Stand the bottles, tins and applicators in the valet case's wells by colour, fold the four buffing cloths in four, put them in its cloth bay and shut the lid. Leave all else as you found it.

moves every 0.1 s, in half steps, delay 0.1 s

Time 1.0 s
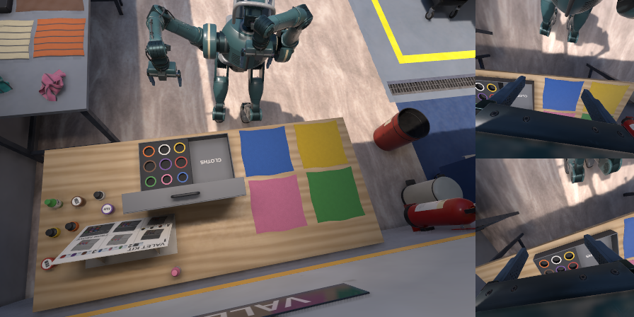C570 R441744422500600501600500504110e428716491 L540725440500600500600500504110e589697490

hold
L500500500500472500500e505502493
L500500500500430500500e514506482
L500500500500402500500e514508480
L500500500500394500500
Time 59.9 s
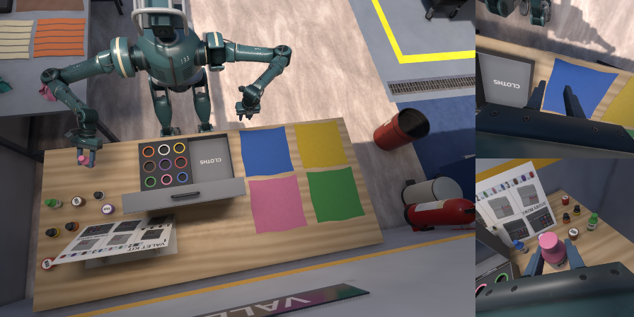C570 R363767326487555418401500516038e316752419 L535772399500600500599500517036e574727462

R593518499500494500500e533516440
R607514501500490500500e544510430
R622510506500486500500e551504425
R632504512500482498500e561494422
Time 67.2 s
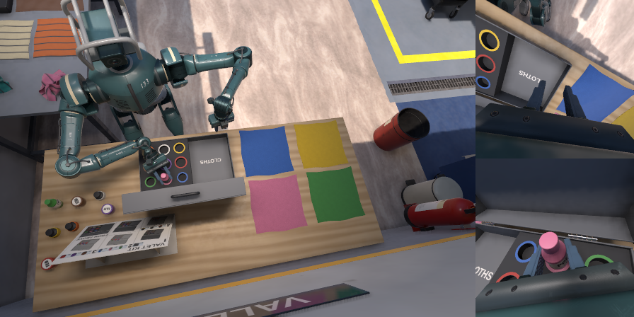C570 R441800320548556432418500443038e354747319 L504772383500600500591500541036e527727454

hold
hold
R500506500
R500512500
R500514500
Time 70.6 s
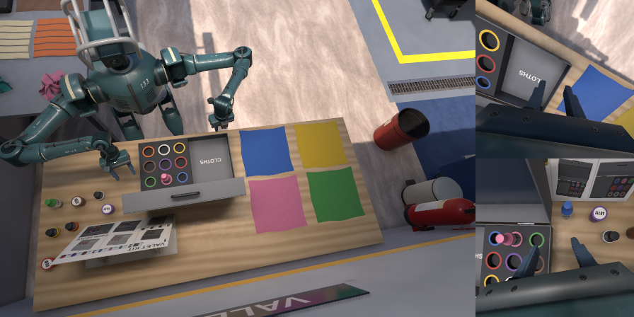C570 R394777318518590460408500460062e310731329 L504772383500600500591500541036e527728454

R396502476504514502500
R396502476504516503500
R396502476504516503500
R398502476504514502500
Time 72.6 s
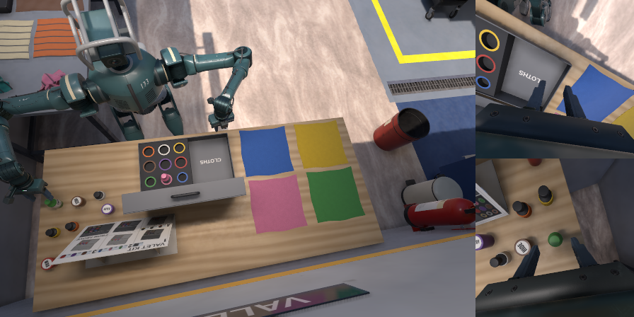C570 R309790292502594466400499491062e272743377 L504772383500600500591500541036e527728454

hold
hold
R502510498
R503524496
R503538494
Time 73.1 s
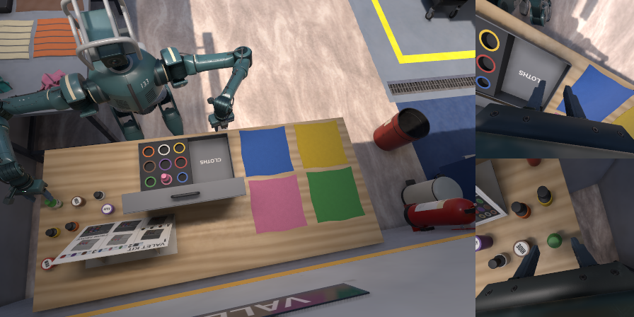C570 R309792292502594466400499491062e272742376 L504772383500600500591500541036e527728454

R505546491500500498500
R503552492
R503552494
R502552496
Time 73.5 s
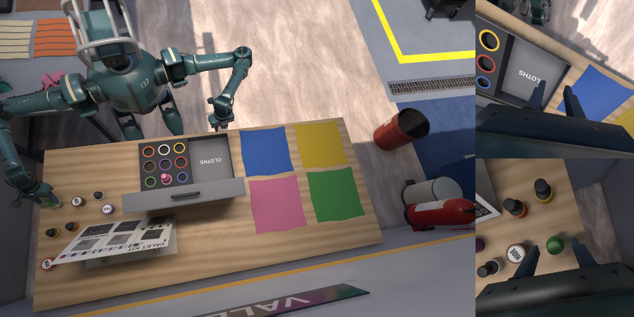C570 R310803290503594466400500491062e273742374 L504772383500600500591500541036e527728454

R502550496
R500540498
R500526498
R500514500
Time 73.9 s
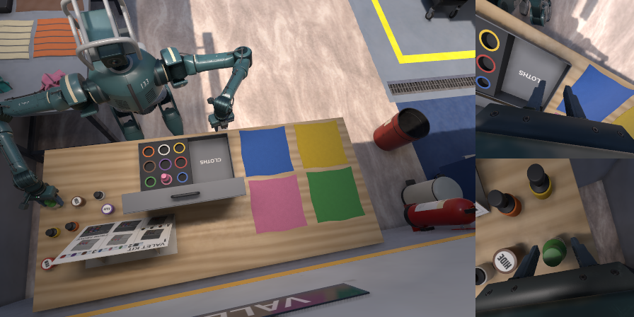C570 R310811290503594466400500491062e273741372 L504772383500600500591500541036e527728454

hold
hold
R500498500500500500495
hold
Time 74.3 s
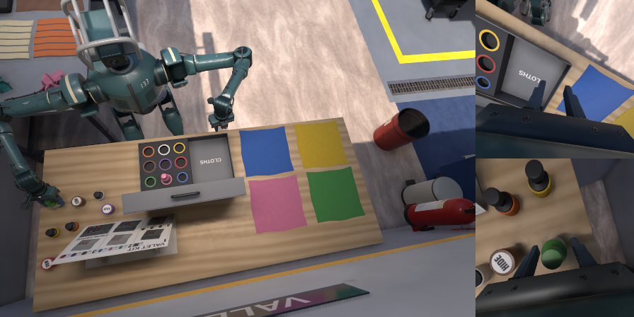C570 R310812290503594466400500491059e273741372 L504772383500600500591500541036e527728454

R500500500500500500495
R500500500500500500495
R500500500500500500495
R500500500500500500495
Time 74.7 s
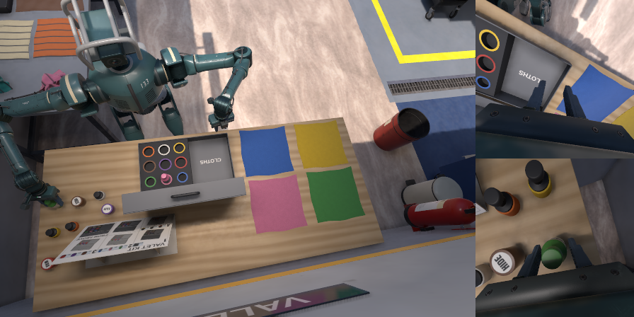C570 R310812290503594466400500491049e273741372 L504772383500600500591500541036e527728454

R500500500500500500495
R500500500500500500495
R500500500500500500495
R500500500500500500495
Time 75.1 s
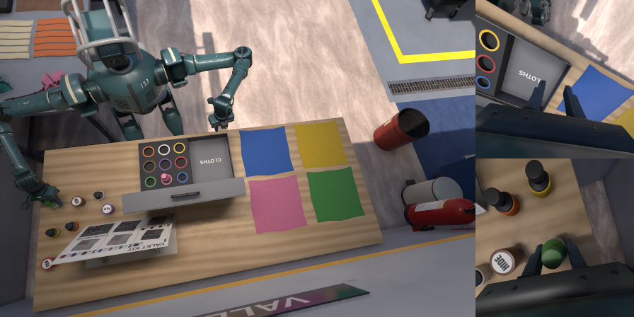C570 R310812290503594466400500491039e273741372 L504772383500600500591500541036e527728454

R500500500500500500495
hold
R500500500500500500495
hold
R500500500500500500504
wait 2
R500482500
R500464500
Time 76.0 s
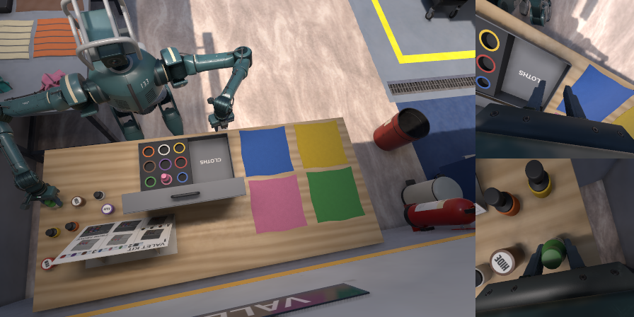C570 R310811290503594466400500491038e273741372 L504772383500600500591500541036e527728454

R502442500e498508514
R504426502
R515422506
R530430513
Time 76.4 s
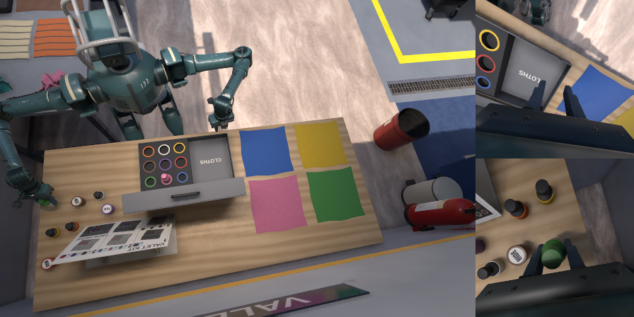C570 R311797290503594466400500491038e273742374 L504772383500600500591500541036e527727454

R553446520500498500500
R572466528500496500500
R587480534500494500500
R595488537500494498500
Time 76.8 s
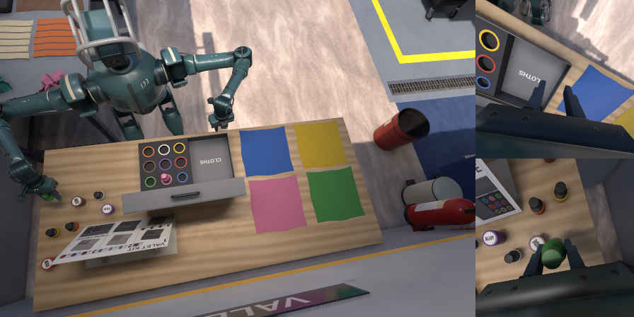C570 R325788296504594466401500489038e274741371 L504772383500600500591500541036e527727454

R597490539500494498500
R598490541500494500500
R598490541500494500500
R597490539502494500500
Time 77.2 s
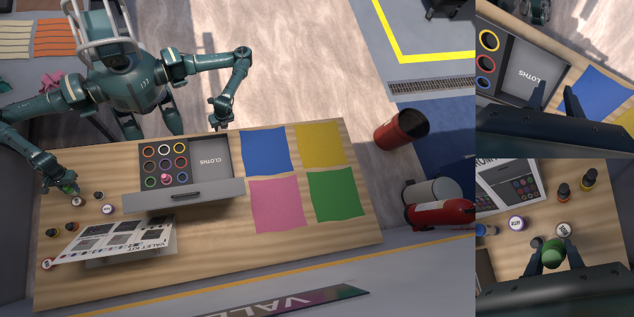C570 R345786304505594466401500485038e278739361 L504772383500600500591500541036e527727454

R597490539502494500500
R597490539500494500500e552482427
R598490541500494498500e560478426
R598490541500494498500e572476425
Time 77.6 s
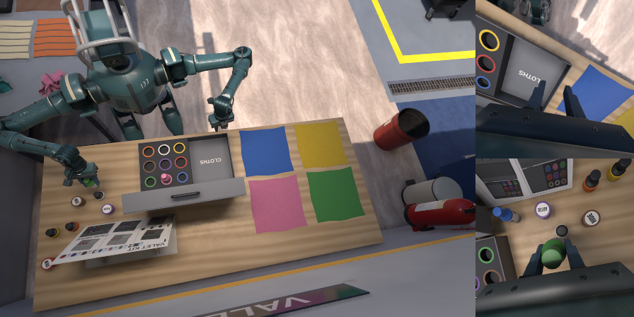C570 R366784312507594466402500481038e288736345 L504772383500600500591500541036e527727454

R597490539e578472426
R597490537500494500500e590474429
R600492530500492500500e599478434
R603494522500492500500e604484439
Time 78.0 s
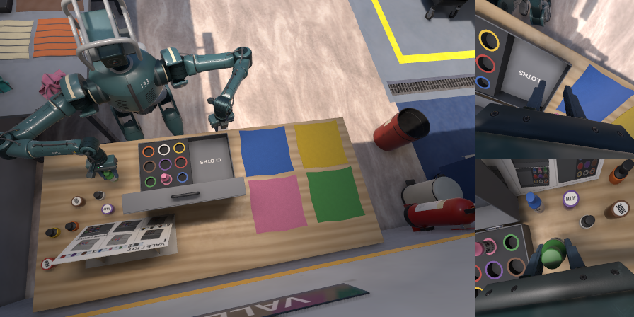C570 R386782320508594466403500476038e307731330 L504772383500600500591500541036e527728454

R604498508500492498500e603488451
R604502496500490498500e602488464
R601508488500488500500
R597512484500490500500
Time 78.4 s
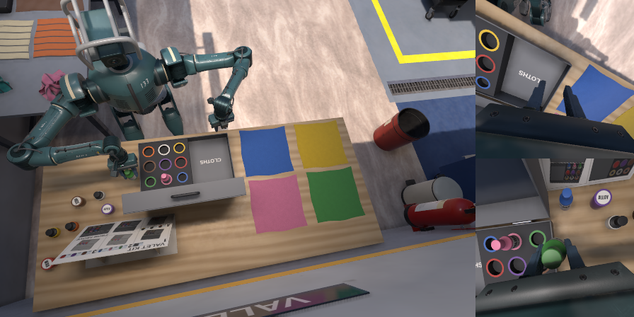C570 R408783320510594467405500470038e329728321 L504772383500600500591500541036e527727454

R571522487500492498500
R543532491500494498500
R519542494
R506546497
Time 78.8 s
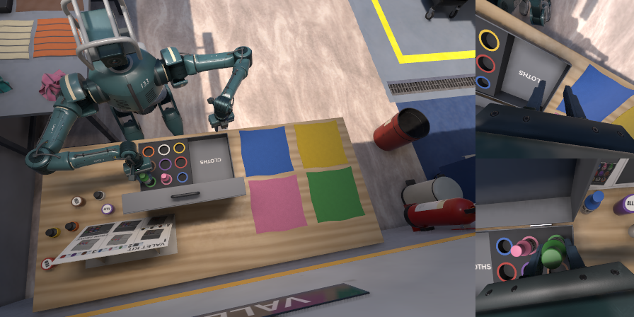C570 R419789318512594468406500466038e340732319 L504772383500600500591500541036e527727454

R500538500
R500524500
R500512500
hold
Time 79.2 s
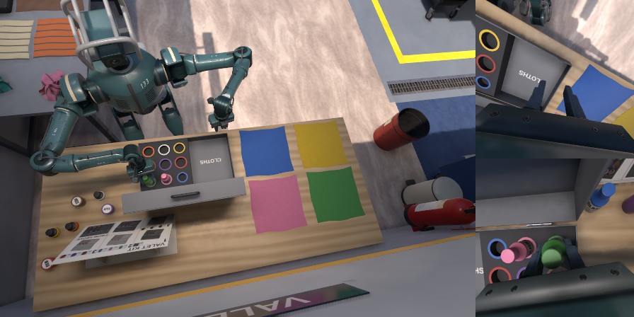C570 R419795318512594468406500466038e340735319 L504772383500600500591500541036e527727454

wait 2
R497508504
R495514507
R497514506
R498508502
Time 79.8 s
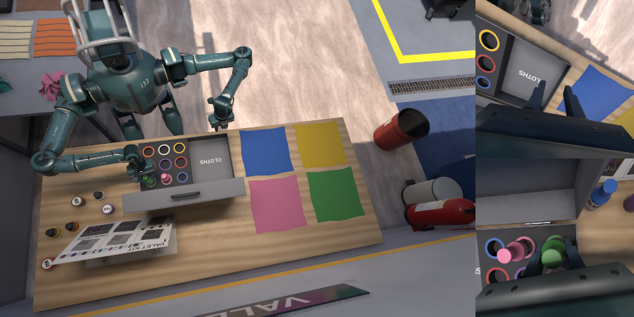C570 R419797319512594468406501466038e340736319 L504772383500600500591500541036e527727454

R500510500
R500516500
R500518500
R500518500
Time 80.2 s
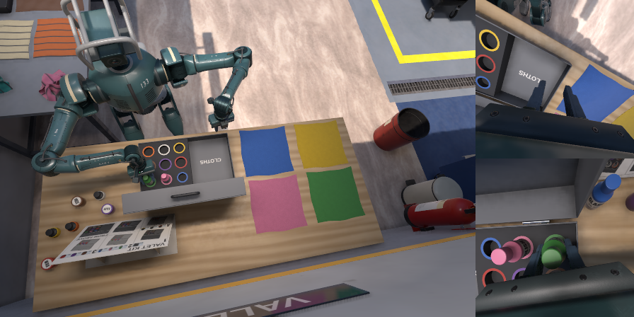C570 R419800319512594468406500466038e340738319 L504772383500600500591500541036e527727454

R500514500
R500512500
hold
hold
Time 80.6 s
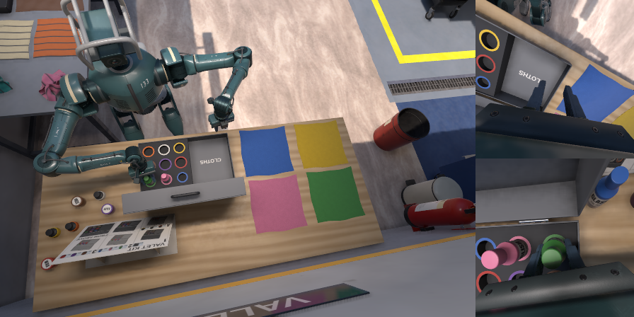C570 R419803319512594468406501466038e340739319 L504772383500600500591500541036e527727454

hold
R500500500500500500520
hold
hold
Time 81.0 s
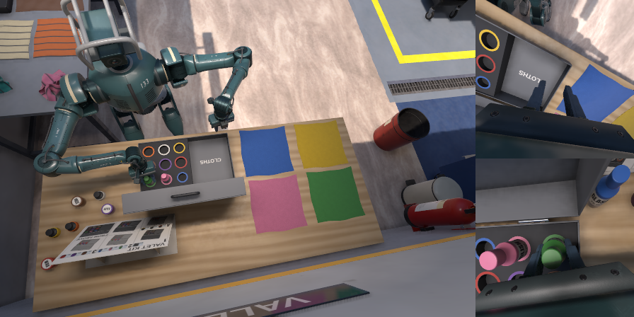C570 R419803319512594468406501466047e340739319 L504772383500600500591500541036e527727454

hold
hold
hold
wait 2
R498486502
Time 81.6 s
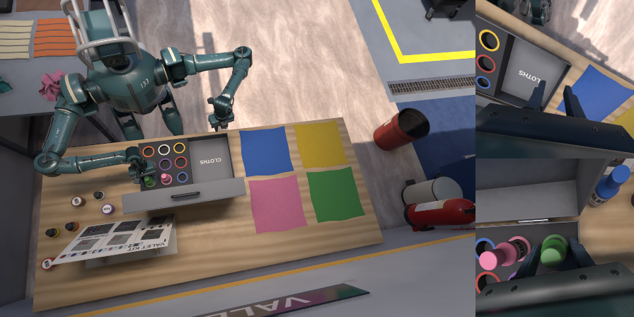C570 R419803319512594468406501466058e340739319 L504772383500600500591500541036e527727454

R498472504
R498454504
R497444506
R491438505500496500500e484464504
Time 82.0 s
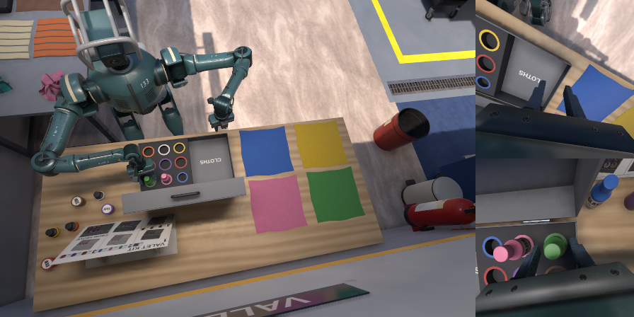C570 R418794320512594468406501466058e339735319 L504772383500600500591500541036e527727454

R479442507498492500500e475464507
R454450503496486498500
R434460500494478497500
R420476491491472495500
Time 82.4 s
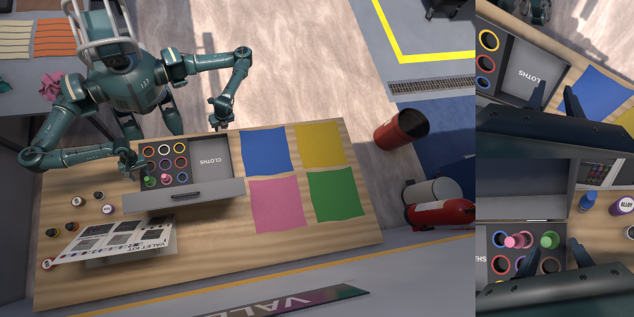C570 R409784320517593466410501456058e327730322 L504772383500600500591500541036e527728454

R419488483489470495500
R426498473489470495500
R431504462489470493500
R437510447489472491500
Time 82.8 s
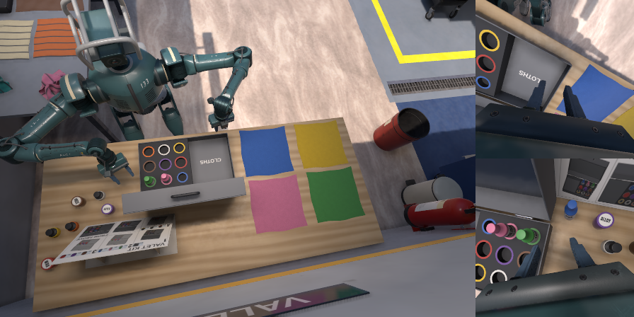C570 R394782315529589464422500438058e303734333 L504772383500600500591500541036e527728454

R444514440489472491500
R464520432491474491500
R484528431491478493500
R508534435493486495500
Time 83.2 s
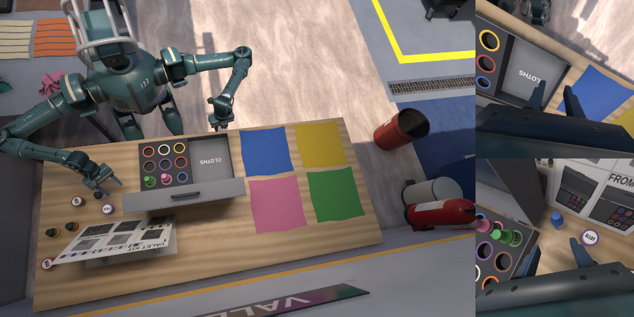C570 R386787302541584465435501424058e291738342 L504772383500600500591500541036e527727454

R526534445496492497500
R529528460498494498500
R521518475498498498500e520498481
R511508489
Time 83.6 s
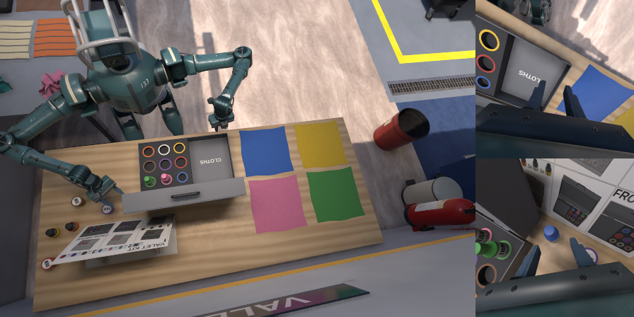C570 R391793293545583465438500421058e296739338 L504772383500600500591500540036e527727454

hold
hold
hold
R508510497
R515524494500498500500
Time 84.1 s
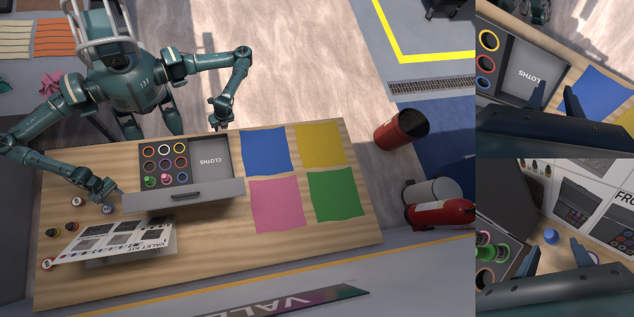C570 R391793292545582465438500422058e297739337 L504772383500600500591500540036e527727454

R525544493
R531554490
R533560488
R528558485
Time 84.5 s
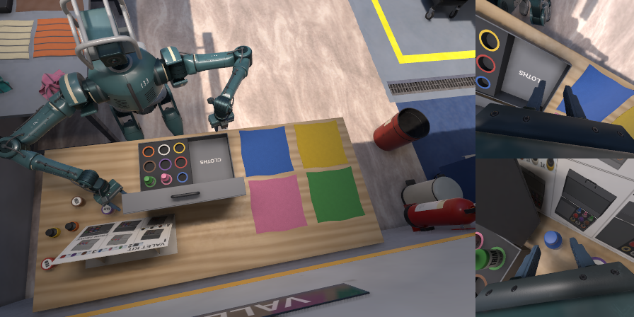C570 R397802290545582465439500421058e303743332 L504772383500600500591500541036e527727454

R519546488
R511530493
R505514495
hold
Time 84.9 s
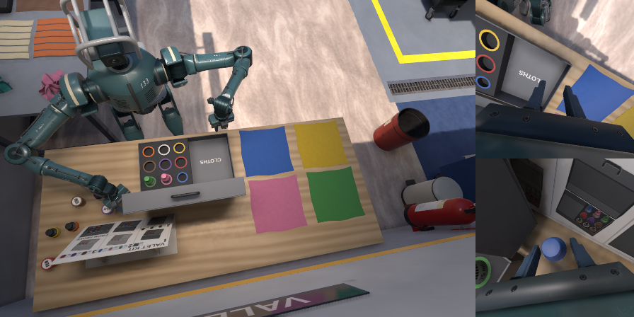C570 R401811288545582465439500421058e307746330 L504772383500600500591500541036e527727454

hold
R500500500498500500495
hold
R500500500500500500495
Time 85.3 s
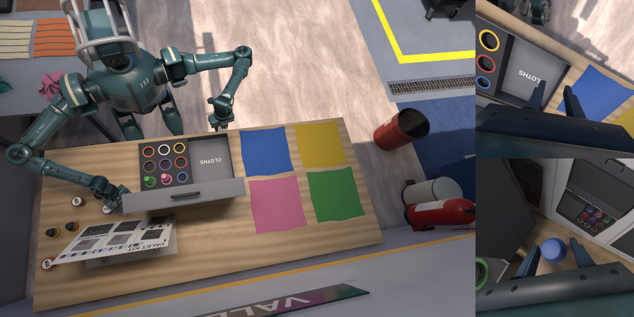C570 R401811288545582465439500421053e307746330 L504772383500600500591500541036e527727454

R500500500500500500495
hold
R500500500500500500495
hold
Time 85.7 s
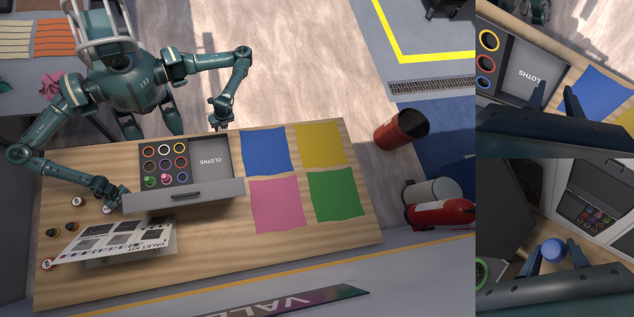C570 R401811288545582465439500421044e307746330 L504772383500600500591500541036e527727454

R500500500500500500495
hold
R500500500500500500495
hold
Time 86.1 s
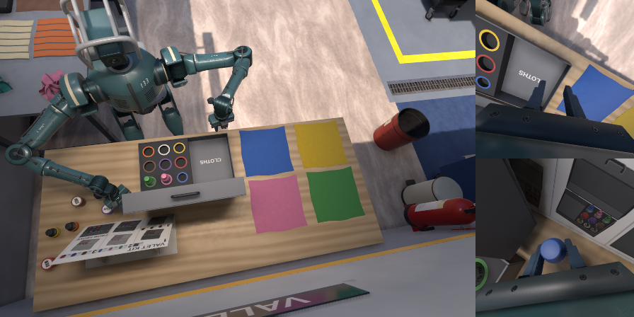C570 R401811288545582465439500421039e307746330 L504772383500600500591500541036e527727454

R500500500500500500495
hold
R500500500500500500504
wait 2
R494488503
R487474508
R479456511
